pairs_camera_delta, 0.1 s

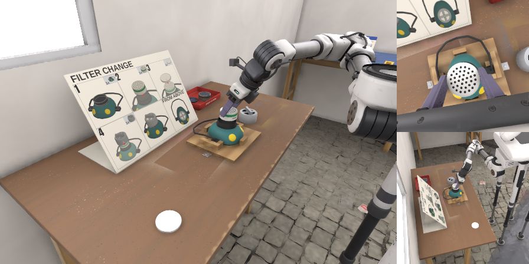R 103 -76 804, -40 60 69, 61 -39 69, 58. Base. Camera 1280, 2 -86 -51

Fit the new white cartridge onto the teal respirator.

position x=-4 y=+7 z=+7 rotation rx=+0.0 ry=-0.1 rz=+0.1 grip=-10 | base forward=+0 left=+0 turn_left=+0.0
